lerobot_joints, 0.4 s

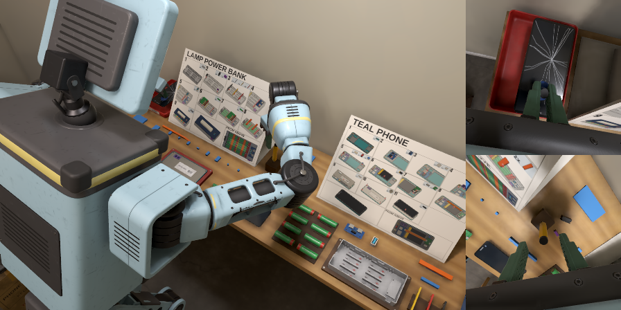R joints 94 32 -69 78 74 -97 -18, 581 -221 146, 1 1 -100, 87 -50 0, 50. L joints 73 47 -56 90 50 -73 36, 609 328 72, 43 1 -90, -1 -100 -1, 10. Torso joints 455. Base. Camera -218 -632 1075, 54 40 -75, 59 -81 -1
{"right_j1.pos": 94.2, "right_j2.pos": 32.4, "right_j3.pos": -69.5, "right_j4.pos": 78.2, "right_j5.pos": 74.1, "right_j6.pos": -97.5, "right_j7.pos": -18.0, "right_grip.pos": 45, "left_j1.pos": 72.7, "left_j2.pos": 46.9, "left_j3.pos": -56.3, "left_j4.pos": 89.6, "left_j5.pos": 50.1, "left_j6.pos": -73.2, "left_j7.pos": 35.6, "left_grip.pos": 9, "t1.pos": 454.7, "forward.pos": 0.0, "left.pos": 0.0, "turn_left.pos": 0.0}

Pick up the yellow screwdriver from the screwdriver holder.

{"right_j1.pos": 92.4, "right_j2.pos": 32.1, "right_j3.pos": -69.6, "right_j4.pos": 77.1, "right_j5.pos": 73.3, "right_j6.pos": -95.3, "right_j7.pos": -18.9, "right_grip.pos": 45, "left_j1.pos": 70.3, "left_j2.pos": 46.5, "left_j3.pos": -56.6, "left_j4.pos": 89.2, "left_j5.pos": 47.5, "left_j6.pos": -70.3, "left_j7.pos": 37.1, "left_grip.pos": 0, "t1.pos": 454.7, "forward.pos": 0.1, "left.pos": -0.2, "turn_left.pos": 0.0}
